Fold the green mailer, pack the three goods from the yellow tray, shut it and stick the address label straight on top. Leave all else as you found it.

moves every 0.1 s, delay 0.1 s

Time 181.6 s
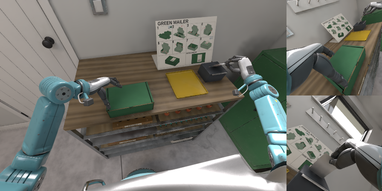C553 R614597376484547587491412547000t515541623i521550625m505550625e605594257 L466604326536593504466518408096t515511623i521398625m504395625e412602247

R446486502494501500500m501488493
R444489500495501500500m502490494
R444491497496500499500
R444493496496500499500
R445495494497500499500e510483514
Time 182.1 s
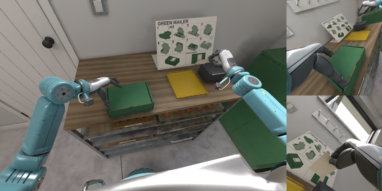C553 R586591376485555582491417555000t516541623i521550625m503550625e613587254 L466604326536593504466517408096t515511623i521398625m504395625e412602247

R446497492498501499500e503490516
R446497490498500499500e494500516
R445497489499500499500e487508516
R445498488500500499500e481515515
R445498487500500499500
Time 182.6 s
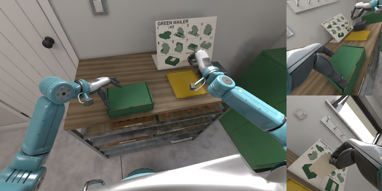C553 R557589371487558580490419558000t516541623i521550625m503550625e613584262 L466604326536593504466518408096t515511623i521398625m504395625e412602247

R446499485500500499500
R447499483501500499500
R447500481502499500500e464524506
R447500480502499500500e462523504
R448501479503499500500e460522501
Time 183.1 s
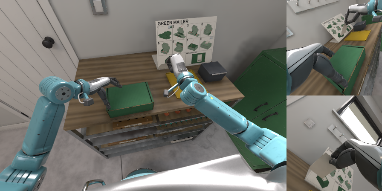C553 R528589363487557581489418556000t516541623i521550625m503550625e597596268 L466604326536593504466517408096t515511623i521398625m504395625e412602247

R449501477503500501500e459521497
R450502474503500502500e459519493
R452503471504499502500t504528485i497477487m502489493e460518488
R454506469504499502500e463516484
R456509467504499503500e466513481
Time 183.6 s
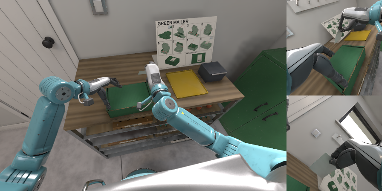C553 R502590350486552584491414551000t516541623i521550625m503550625e576607265 L466604326536593504466517408096t515511623i521398625m504395625e412602247

R460513463505499504500e471511478
R466516463505499504500e478508478
R480511476503500503500
R493504492
hold
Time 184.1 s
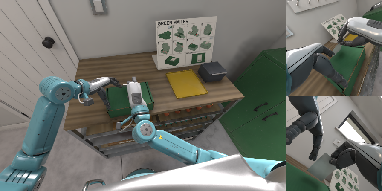C553 R485595334483545588496411545000t516541623i521550625m504550625e562612255 L466604326536593504466518408096t515511623i521398625m504395625e412602247

hold
hold
hold
R501506498502497497500
R502511497504495494500
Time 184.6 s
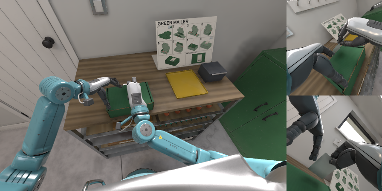C553 R486595335483545588495411545000t516541623i521550625m504550625e562612255 L466604326536593504466518408096t515511623i521398625m504395625e412602247

R502512497503496495500t503527486
R501509499
R500510497
R501512494 L502501500
R502514493 L511505502
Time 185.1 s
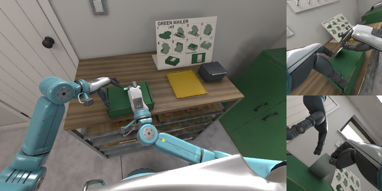C553 R486601333481543588488410541000t516541623i521550625m504550625e567611255 L466604326536593504466518408096t515511623i521398625m504395625e412602247

R502515493 L521509504
R501517493 L526511506
R501518494 L525512506
R501517495 L521515505e511503502
R501515496 L516517503e502501500
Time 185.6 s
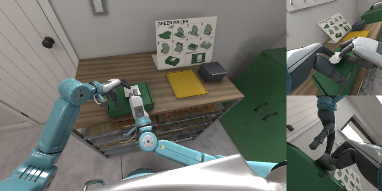C553 R487610329481543588488410541000t516541623i521550625m504550625e568612252 L477609328536593504466517408096t515511623i521398625m504395625e419603249

R501509498 L510518502e499501497
L504518501e500502495
R500500500 L501514500e500503494
L501509500e500502496
L500506500500499500500
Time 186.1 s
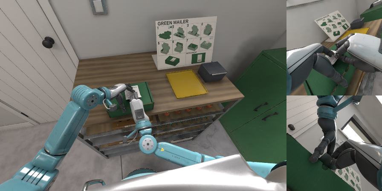C553 R487613328481543588488410541000t516541623i521550625m504550625e569612252 L481617329536593505466518408096t515511623i521398625m505395625e420604248

Rt502521491i498482491m501491495 L500506500
R500499500t501507497i499494497m500497498 L500506500499500500500m499501500
R500497500t500499500i500501500m500501500
Rt500499500i501501500m500501500 Lm498502501
R500499500499500500500t500499500i501502500m500502500 Lm497502501
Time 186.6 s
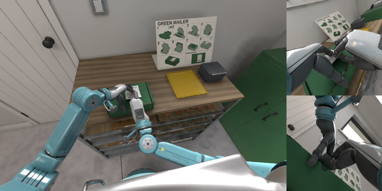C553 R487612329481543588488410541000t515539623i521551625m503551625e568612252 L481618329537593506467519408096t516511623i521398625m506394624e420605247

R500499499495500499500t500498500i500502500m500502500 L499505499
R501498498490500498500t500494500i500507500m500507500 Li501497499m497502501
R501497496487500497500t500491500i500509500m500510500 Li501496499
R501497493485500497500t500491500i500508500m501508500 Lm497503502
R501496491484500497500t500493500e497501495 Li500499500
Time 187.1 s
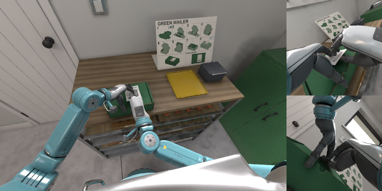C553 R488612328483556581486417554014t515531624i522559625m503560625e568612249 L481618329537593507466520408096t516511623i521395625m505395625e420605246

R502496490484500497500
R502496489486500497500 Lt499499500
R502497490487500497500t500503501 Lm496503501
R502496491490500497500t500505501
R502496491493500498500t500505500
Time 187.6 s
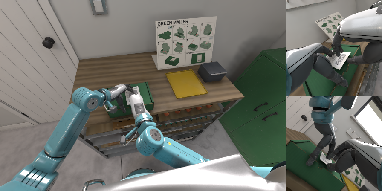C553 R489611322486575564482434573020t515527624i521562625m504562625e565613247 L481618329537593507466520408096t515511623i521397625m505394626e420605246

R501497494496500499500
hold
hold
hold
Lm497504500
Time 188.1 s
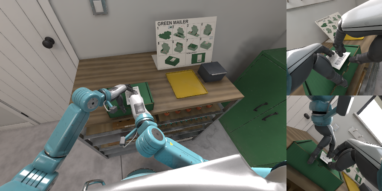C553 R489610319487579560481438576016t516531624i521562625m504562625e564613247 L481618329537593507466520408096t515511623i521397625m504394625e420605246

hold
R499501502
hold
hold
hold
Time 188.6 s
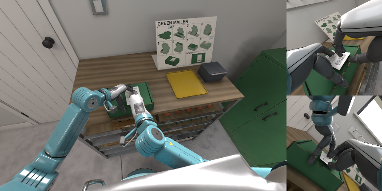C553 R489610320487579561481438576016t516531624i521562625m504562625e564613247 L481618329537593507466520408096t515511623i521397625m504394625e420605246

L492493498
R500500502499500500500t500501500i500499500m500499500 L483481495m497505502
R499500507493499498500t500503500i500498500 L471475493m499502501
R498499513487499497500t500501500i500499500e488497526 L461478491m502498500
R497499516484499496500t500504499i500498499m500499499e487494538 L454481491
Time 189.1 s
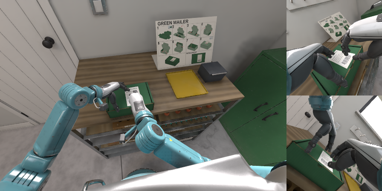C553 R489610321488583555480444580014t516533624i521561625m504561625e563613248 L472611327536593505467518407096t515511623i521397625m501398626e415603247

R497499517483499496500t499500500i500501500m500500501e488491541 L452483491m502497499
R497499516483499496500m500500501e488488540 L453483491
R497499516483499496500e488485539 L456484491
R497500516483499495500e489483538 L472490495
R498500517483499495500e490482537 L490497498
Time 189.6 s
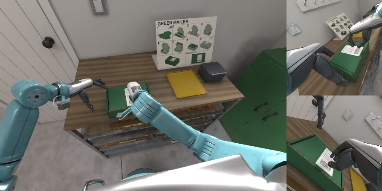C553 R487610329494596528475472593013t515533624i521561625m504561626e557608268 L449602322536593505467518407096t515511623i521397625m504395625e399597241

R498502517483499496500e491481535
R497503517484499497500e493480531
R497506514488499498500e496484522
R498508511493499499500e500490513
R499511508e504495507
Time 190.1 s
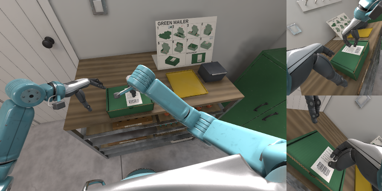C553 R486612336500600501473499596014t515533624i521561625m504561626e553598285 L448602322536593505467518407096t515511623i521397625m504395625e397597240

R499511506e505497504
R499510503e506498503
R500507501t500496500i500503500m500503499e506498503
R500504500t500491500i500508500m500509499e504498502
Rt500486500i500516500m500516500
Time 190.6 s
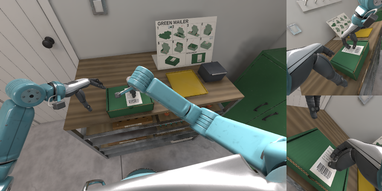C553 R486616338499600501472499596016t515531624i521562625m504562625e555596288 L448602322536593505467518407096t515511623i521397625m504395625e397597240

Rt500481500i499524500m500523500
Rt500480500i499529499m500522500
Ri499527498m500524498
Ri500519498m500519498
Ri500500501
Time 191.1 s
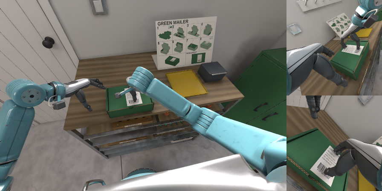C553 R486617338499600501472499596073t515507624i520597623m504592623e555596288 L448602322536593504467517407096t515511623i521397625m504395625e397597240

Ri501490502m500506500
R501502500t500501500i501492502m500502502
Rt501510501i500491502m500494503
R501502499499500499500t501517500i500487502m500489502
Rt501523498i500483501m500486501
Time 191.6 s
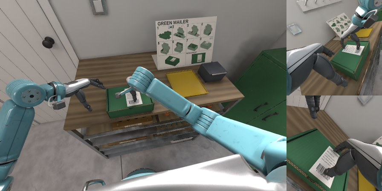C553 R486617339499600501473498596071t515510625i521593625m504599624e556596288 L448602322536593505467518407096t515511623i521397625m504395625e397597240

Rt501519497i500485500
Rt499484500i500501499m500497500
Ri500506499
Ri500507499
Rt500493500i500506500
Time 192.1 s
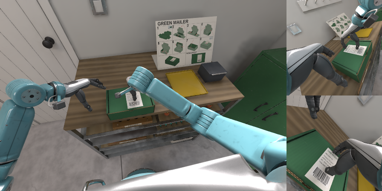C553 R486616339499600501472499596064t515509624i521587625m504588625e555596288 L448602322536593505467518407096t515511623i521397625m504395625e397597240

Rm500500501
R500499499
R500494499e501495506
R500485500i500498500e502489513
R501476500e503484518
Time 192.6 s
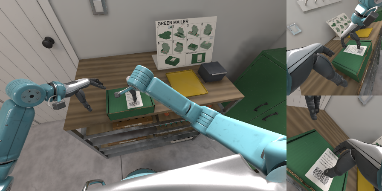C553 R486615338500600501472499596070t515505624i521591625m504589625e555595289 L448602322536593504467517407096t515511623i521397625m504395625e397597240

R511471498502500501500i500498500e511487514
R526470496506500501500e524493506
R541476493509500502500 L500500500
R550486491511500502500
R554493490512500502500
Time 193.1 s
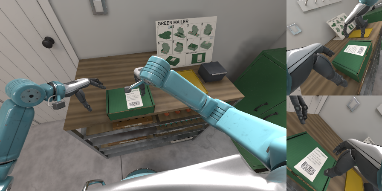C553 R498601336497599510473489596069t515505624i521589625m504588626e565591293 L448602322536593505467518407096t515511623i521397625m504395625e397597240

R555494490512500503500
R555494491512500503500
R555494491512500502500e568483463
R539496493509500501500e549482472
R517498496e522490487
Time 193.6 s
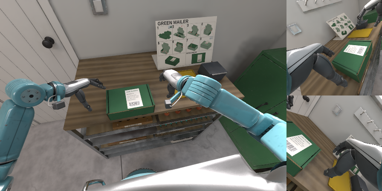C553 R526597332493594532473467591069t515505624i521589625m504588626e599589277 L448602322536593505467518407096t515511623i521397625m504395625e397597240

hold
hold
hold
hold
hold
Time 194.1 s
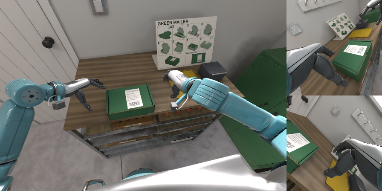C553 R528597331493594534473466590069t515505624i521589625m504588626e604586274 L448602322536593504467517407096t515511623i521397625m504395625e397597240

hold
hold
hold
hold
hold
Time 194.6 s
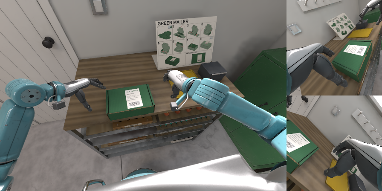C553 R528597332493594534473466590069t515505624i521589625m504588626e604586274 L448602322536593505467518407096t515511623i521397625m504395625e397597240

hold
hold
hold
hold
hold
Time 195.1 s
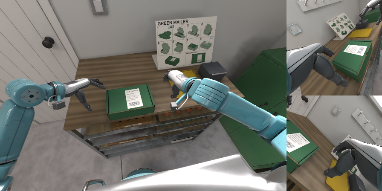C553 R528597332493594534473466590069t515505624i521589625m504588626e604586274 L448602322536593505467518407096t515511623i521397625m504395625e397597240

done
